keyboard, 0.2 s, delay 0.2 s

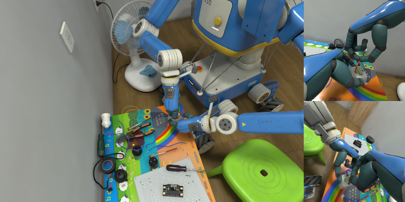R 28 643 455, 15 98 11, -27 15 -95, 0, tips 18 40 107, 19 51 109, 6 45 63. L 27 687 457, -39 58 72, 88 0 47, 26, tips 15 -18 124, 15 -73 125, 6 -45 63. Base. Camera 950, -9 77 63, 99 11 0

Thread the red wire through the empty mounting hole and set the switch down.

L> x16
